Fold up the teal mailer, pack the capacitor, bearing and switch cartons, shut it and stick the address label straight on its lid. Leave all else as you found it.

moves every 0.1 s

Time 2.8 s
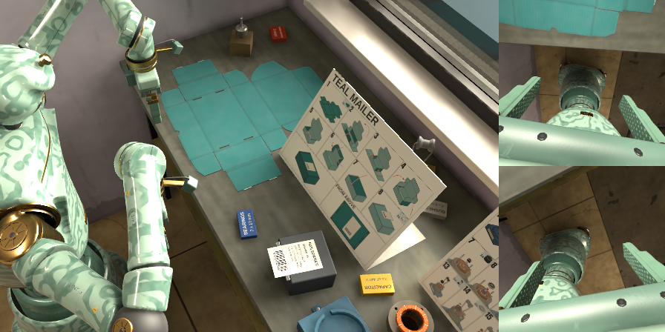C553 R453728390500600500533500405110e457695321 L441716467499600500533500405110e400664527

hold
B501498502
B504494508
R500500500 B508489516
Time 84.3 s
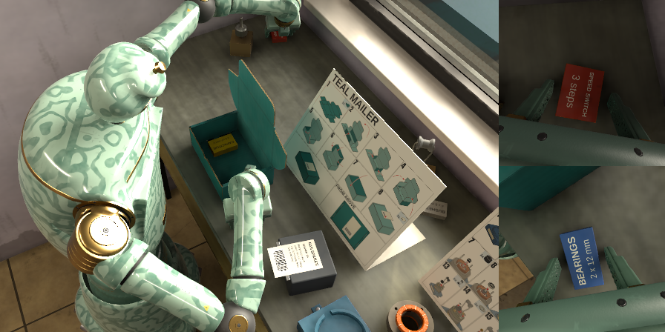C553 R501773417497599517599500517062e494740339 L527774611493587549599500513076e465708559

hold
R500500500500500500475 L499499500500500500471
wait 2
L500500500
hold
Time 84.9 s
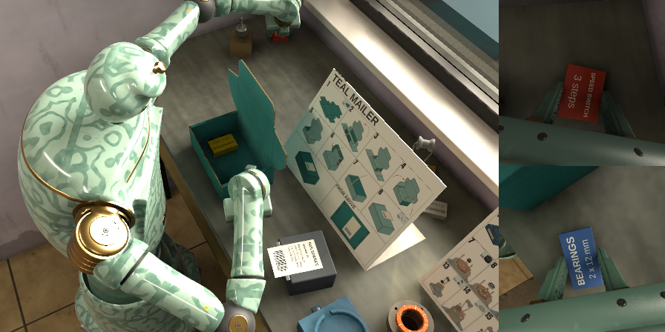C553 R501773417497599517599500517041e494740339 L527774611493587549599500513051e465708559

hold
R500487500 L500487500
R500472500 L500472500
R499459499500501500500 L499459498
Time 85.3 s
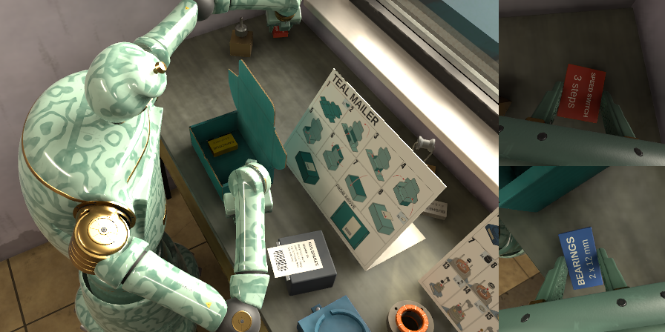C553 R501765417498599517599500517041e496735339 L527766611493587549599500513051e464706560

R499454499500503500500 L499453495
R500460499500509501500e509465500 L501453488500503500500
R501470499500515501500 L504458479500505500500
R501480499500518500500 L506466469500507500500
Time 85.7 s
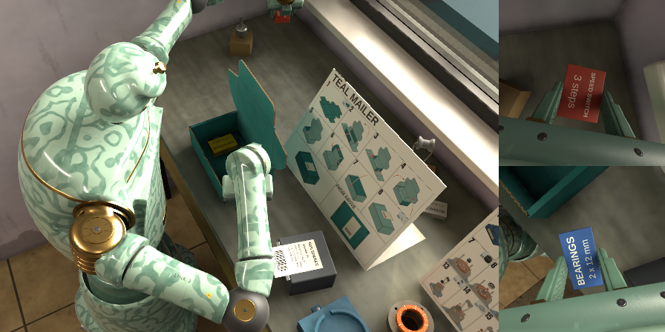C553 R502750417500599517600500501041e500720339 L528747605497587550600500508051e460701561

R501485499500518500500 L508473462500509500500
R502488499500518500500 L509478458499511501500e497491501
R502491498500518500500e500490499 L509482457499511501500e499490499
R501492498500518500500e500488498 L510483456499511501500
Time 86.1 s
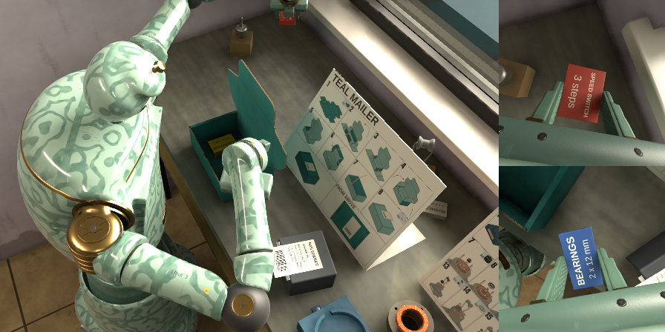C553 R502746416504599517597500474041e500713338 L532738587504587550600500492051e458697561

R501494498500517500500 L510484456499511501500
R502493499500517500500 L510482455499511500500
R501495498500518500500 L509483455499511500500
R501495498500518500500 L509482455499511500500
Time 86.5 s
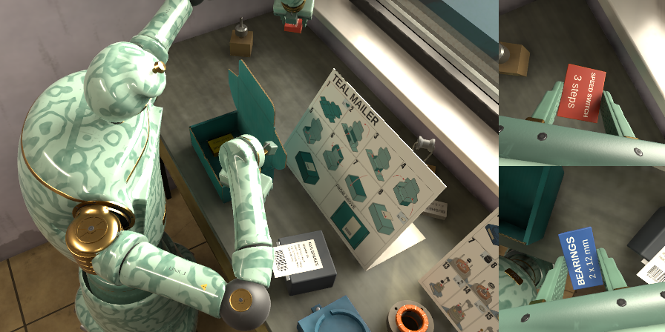C553 R503743416509599515586500449041e500706337 L536731569512587548597500476051e460694560

R501496498500518500500 L510483455499511501500
R501496498500518500500 L510483456499511501500
R501496498500518500500 L509482456499511500500
R501496498500518500500e499488502 L509482456499511500500
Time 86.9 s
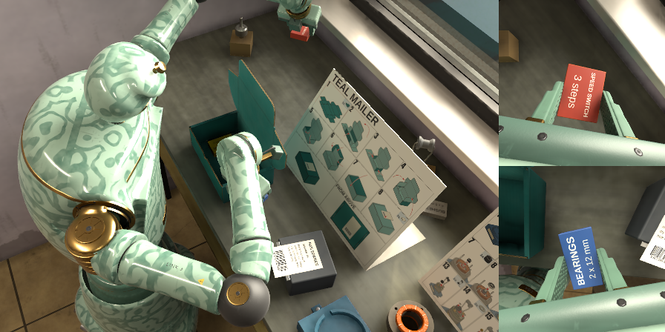C553 R504742415512599512570500428041e499700337 L541723550519588544592500460051e465689556

R501496498500517499500e499488502 L509482457499511500500
R501496498500517500500e499488503 L507485463499509500500
R501496498500518500500e499488504 L505489471499507500500
R501496499500518500500 L503493484
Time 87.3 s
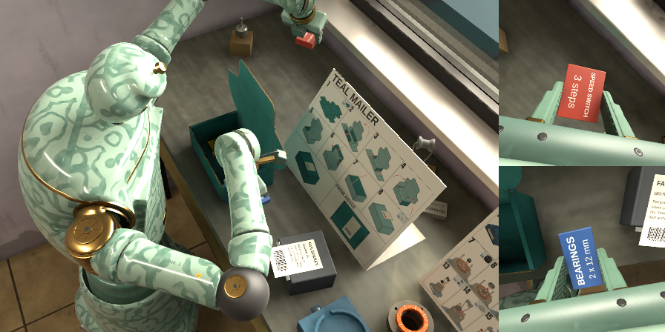C553 R505741414515598508548500412041e499695337 L544718535524588541586500450051e470683551

R500496498500518500500
R500496498500518500500
R501496498499517500500
R501497498499514500500
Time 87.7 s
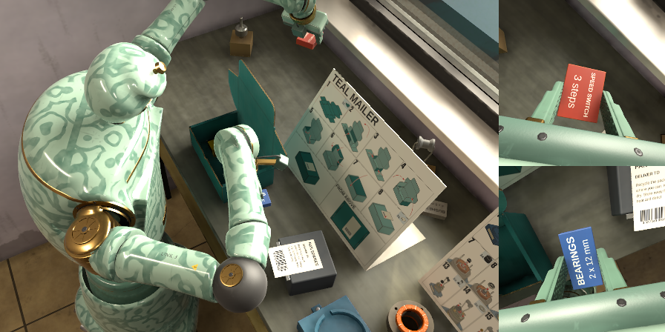C553 R505739413517599504524500403041e498689339 L544718535524588541586500450051e471683551

R500497499500511500500
R499498499500507500500
hold
hold
hold
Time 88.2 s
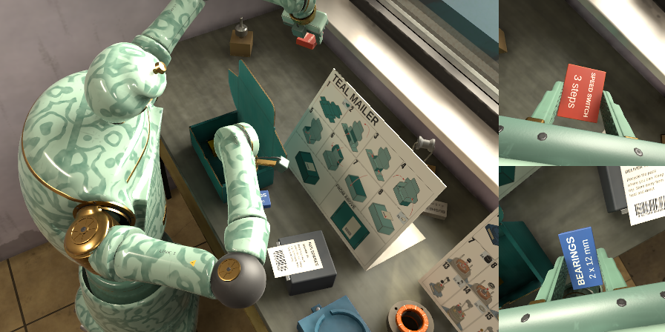C553 R505739413517599502516500401041e498686339 L544718535524588541586500450051e471683551

B498499504
B491497514
B482494530
B473490545
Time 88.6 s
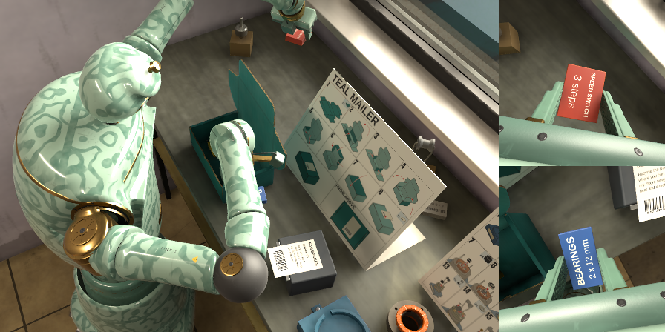C553 R501739417516599504522500402041e498686342 L533718542521588542589500455051e462683552

R497498501 B465486558
B460484566
B458483570
B457483572
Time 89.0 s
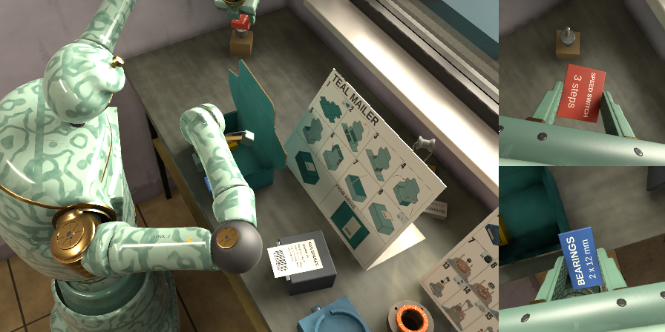C553 R484739429516599507541500409041e496686354 L491718557513588545596500473051e422683554

B459483569
B463485563
B469488552
B476491539
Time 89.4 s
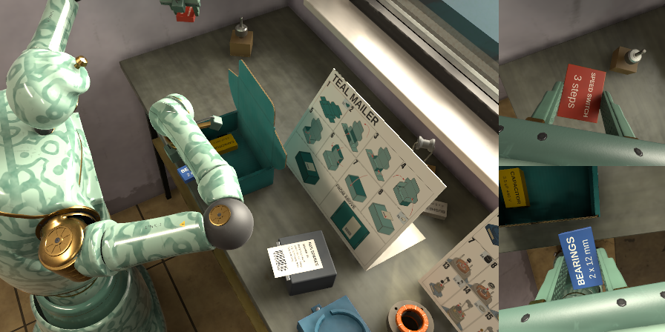C553 R468739437514599509556500417041e493686366 L452717564505588547600500490051e382683548

B486495524
hold
hold
hold
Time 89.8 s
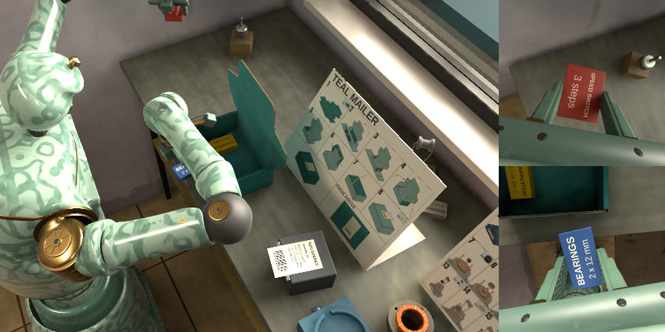C553 R466739438514599510558500419041e492686369 L447718565503588547600500493051e374683546

hold
hold
hold
hold
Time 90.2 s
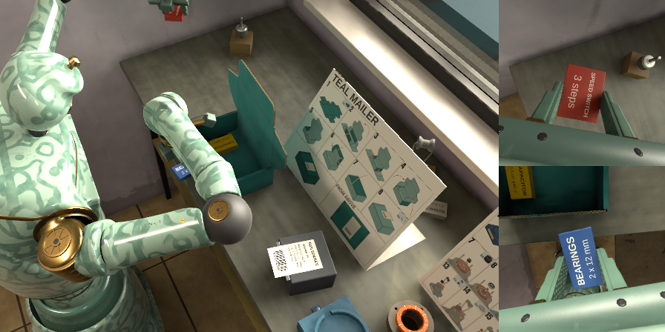C553 R466739438514599510558500419041e492686368 L446718565503588547600500493051e374683546

hold
hold
Re500499500 Le500497500
R500500500e499498499 L500500500e499495500
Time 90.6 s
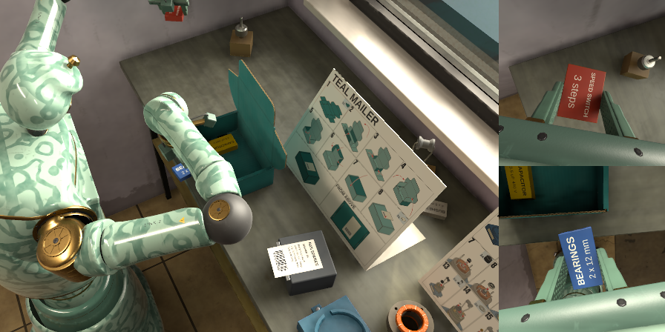C553 R466739438514599510558500419041e492686368 L446717565503588547600500493051e374683546

Re499498499 Le499495500
R499501499e499498499 Le499493499
Re498497499 Le498492499
Re497496498 L500500500e498489499
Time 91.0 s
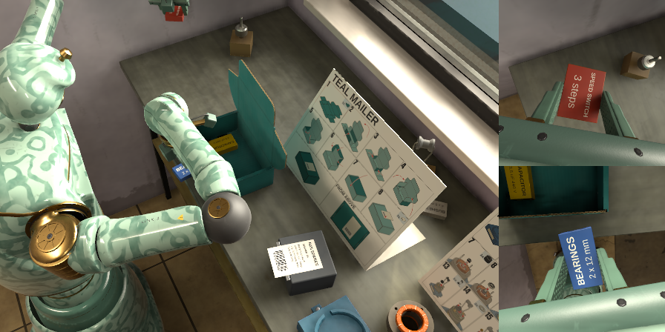C553 R466739438514599509558500419041e491685368 L447718565503588547600500493051e373679546

Re497496498 Le498488499
R498500500e497496498 Le499488499
Re496495498 Le499488499
Re496495498 Le499486498
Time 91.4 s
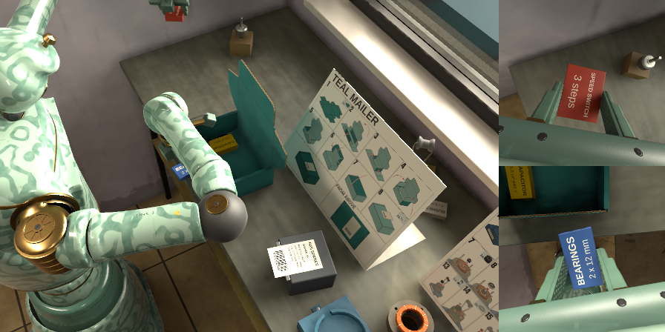C553 R466739438514599509558499419041e490683368 L446718565503588547600500493051e373674545

Re496495497 Le499486498
Re496495497 Le499487498
Re495494497 Le500487498
R499499499e495494497 L500499500e500486498
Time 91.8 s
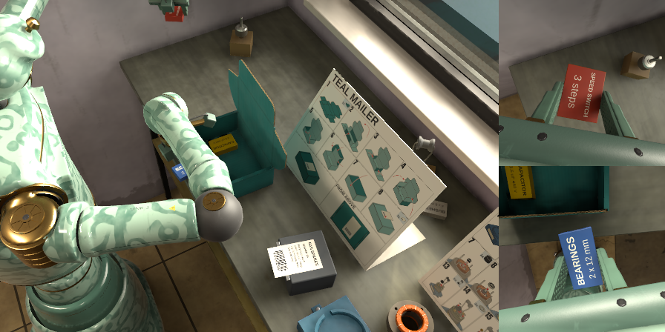C553 R466739438514599509558499419041e488681367 L446718565503588547600500493051e372668544

Re495494497 Le500486498
Re496495498 Le500488498
R499499500e496495498 Le500489498
Re496495498 Le500490498
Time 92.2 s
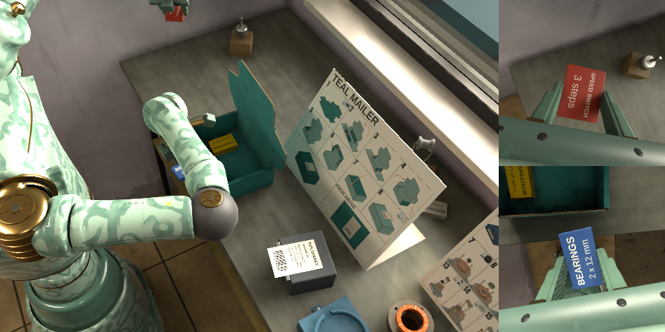C553 R466739438514599509558499419041e486678366 L446718565503588547600500493051e373663543

R500498500e497495498 Le500491499
Re498497498 L499498499e500493499
Re498497499 Le500495499
R500498500
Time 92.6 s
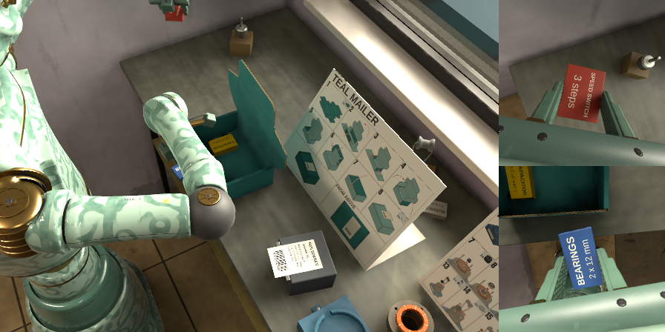C553 R466739438514599509558499419041e484677366 L446718564503588547600500493051e373660543

R499498500
hold
hold
hold
R510502505501502500500 L501502492501504500500
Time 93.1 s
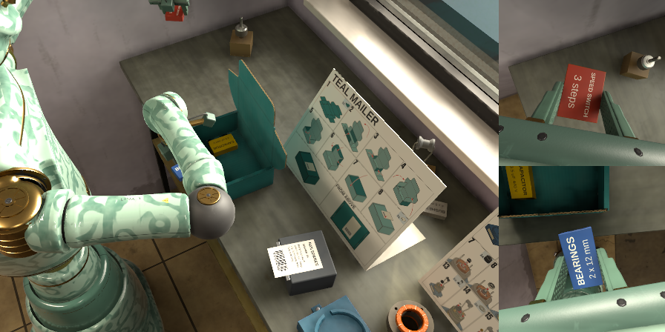C553 R466739438514599509558499419041e484677366 L446718564504588547600500493051e373660543

R522505511501504500500 L503506483501509500500
R532508516500505500500 L505510474500513500500
R538510520500506500500 L507512469500516500500
R541511521501507500500 L507512468501517500500
